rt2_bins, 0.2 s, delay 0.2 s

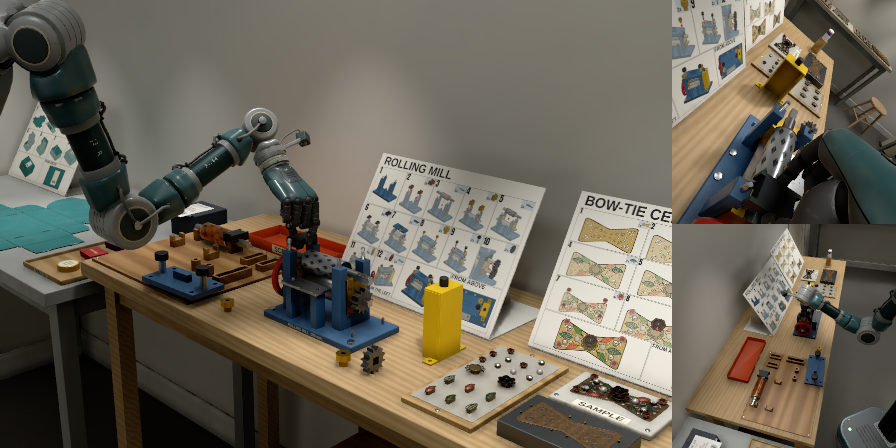R 308 -531 151, -2 -1 -100, -62 -78 2, 15, tips 17 26 124, 17 67 125, 6 45 62, -10 43 55, -22 42 51. Base. Camera -1207 -813 648, 95 13 -29, 14 -99 0

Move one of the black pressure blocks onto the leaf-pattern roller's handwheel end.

0 128 128 126 128 128 128 255 128 128 128 128 128 128 128 128 128 128 128 128 128 128 128 128 128 128
